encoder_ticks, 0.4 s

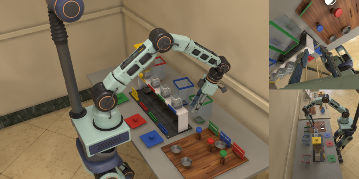R joints 7 47 -7 80 12 79 10, 499 -55 952, -39 21 -90, -46 -89 -1, 48. Torso joints 391. Base. Camera -274 -1068 1945, 33 76 -57, 89 -44 -8
2126,2585,1971,2955,2185,2945,2158,48,391,0,0,2048

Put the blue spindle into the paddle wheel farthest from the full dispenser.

2232,2798,1970,2697,2248,3121,2202,51,391,0,0,2048
